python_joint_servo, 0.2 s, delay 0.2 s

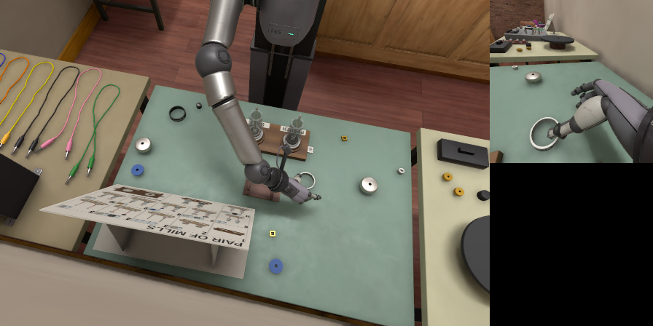R joints 90 2 48 55 10 -38 -44, 515 170 73, -51 45 -74, 65 76 1, 51, tips 13 -4 105, 13 82 105, 5 37 62, -8 34 56. Torso joints 808. Base. Camera 843 32 897, -40 -7 -91, -21 98 2
arm.servo_j([1.570, 0.033, 0.841, 0.956, 0.177, -0.667, -0.766])
arm.gripper.move(0.051)
arm.move_thumb(0.013, -0.004, 0.105)
arm.move_index(0.013, 0.082, 0.105)
arm.move_middle(0.005, 0.037, 0.062)
arm.move_ring(-0.008, 0.034, 0.056)
torso.move(0.808)
base.move(0.000, 0.000, 0.000)

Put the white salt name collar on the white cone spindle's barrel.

arm.servo_j([1.540, 0.113, 0.840, 1.018, 0.166, -0.662, -0.834])
arm.move_middle(0.005, 0.037, 0.063)
